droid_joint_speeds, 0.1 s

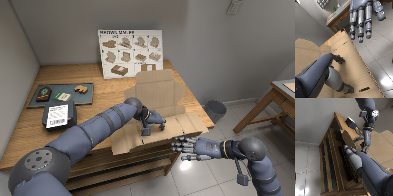R joints 5 17 -12 135 38 -93 -16, 394 -106 857, 6 7 -100, 63 77 9, 30, tips 55 104 74, 27 145 95, 4 153 102, -22 147 92, -39 121 88. L joints 84 25 -101 76 113 -45 -45, 573 19 846, 1 0 -100, -12 99 0, 85, tips 15 3 125, 24 -98 126, 6 -98 124, -9 -41 64, -21 -40 57. Torso joints 658. Base. Camera 236 213 1437, 66 -28 -70, -28 -95 11

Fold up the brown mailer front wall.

[-0.16, 0.22, 0.64, 0.18, 0.70, -0.22, 0.11, 0.69, 0.000, 0.000, 0.000, 0.000, 0.000, 0.000, 0.000, 0.000, 0.000, 0.014, -0.005, 0.012, 0.000, 0.000, 0.000, 0.00, 0.00, 0.00, 0.00, 0.00, 0.00, 0.00, 0.10, 0.000, 0.000, 0.000, 0.000, 0.000, 0.000, 0.000, 0.000, 0.000, 0.000, 0.000, 0.000, -0.005, 0.001, 0.011, 0.001, 0.000, 0.000, 0.00]
